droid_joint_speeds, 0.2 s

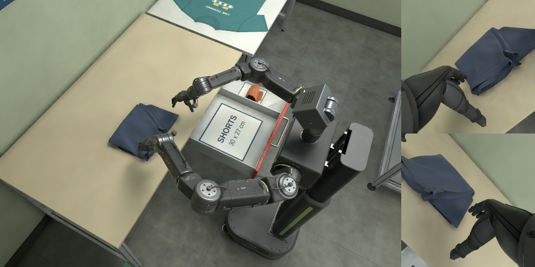R joints 90 21 -86 80 63 -73 55, 630 -34 923, -7 2 -100, 99 12 -6, 81, tips 13 -10 103, 18 89 104, 3 89 105, -11 90 102, -23 87 86. L joints 111 44 -119 84 88 -51 39, 635 241 923, -8 -2 -100, -99 7 8, 81, tips 13 10 103, 17 -89 104, 3 -90 105, -11 -90 102, -23 -85 87. Torso joints 623. Base. Camera 201 748 2158, 20 -48 -86, -89 -45 5

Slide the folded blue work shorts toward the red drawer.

[-0.06, -0.29, -0.11, -0.55, 0.18, 0.26, -0.28, 0.00, 0.000, 0.000, 0.000, 0.000, 0.000, 0.000, 0.000, 0.000, 0.000, 0.000, 0.000, 0.000, 0.000, 0.000, 0.000, -0.29, -0.17, 0.11, -0.39, 0.25, 0.12, -0.44, 0.00, 0.000, 0.000, 0.000, 0.000, 0.000, 0.000, 0.000, 0.000, 0.000, 0.000, 0.000, 0.000, 0.000, 0.000, 0.000, 0.010, 0.000, 0.000, 0.00]
